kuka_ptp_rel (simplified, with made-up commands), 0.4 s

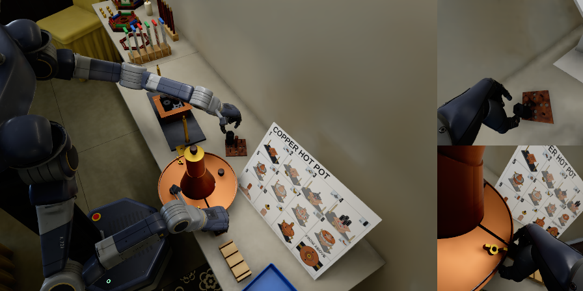R joints 104 45 -104 105 39 -53 8, 426 -354 829, 2 0 -100, 100 0 2, 37, tips 15 11 124, 15 83 126, 7 43 74, -10 40 66, -22 39 60. L joints -2 61 -65 54 20 -71 62, 639 -22 876, 0 0 -100, -99 -12 0, 23, tips 15 -21 124, 15 -73 125, 6 -43 74, -10 -40 66, -22 -39 60. Torso joints 600. Base. Camera 287 -706 1741, 25 57 -79, 91 -41 -1

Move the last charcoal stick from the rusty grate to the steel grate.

R: GRIP(36.7)
L: PTP_REL {A1 -0.29, A2 -1.55, A3 -0.43, A4 -0.90, A5 -0.99, A6 1.89, A7 0.40}
L: GRIP(22.7)
